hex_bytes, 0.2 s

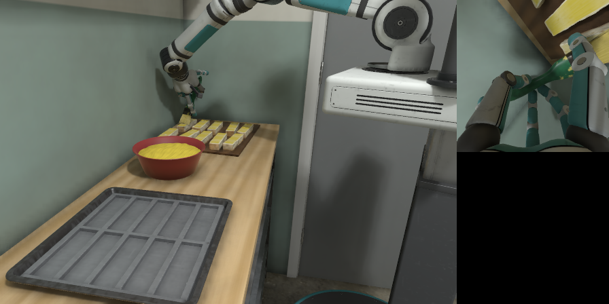R -138 240 1358, 21 58 79, -95 -6 30, 18, tips 0 -17 147, 89 -29 145, 10 13 146, -11 14 147, -96 -31 142. Base. Camera 1205, 1 34 94, 100 -2 0

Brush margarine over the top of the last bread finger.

7897FD8B2800800800FA980080C800800800800800800800800800800800800800800800800
